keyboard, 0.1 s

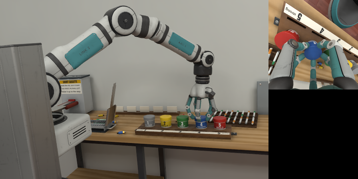R 261 358 1133, -9 100 0, -70 -6 71, 49, tips 0 -32 146, 30 -10 146, 19 27 146, -20 27 146, -31 -10 146. Base. Camera 427, -2 18 98, 100 9 0

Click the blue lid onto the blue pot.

> f5 w1 x16 thumb 0 11 -10 index -12 4 -16 middle -8 -11 -16 ring 8 -11 -16 little 13 4 -16
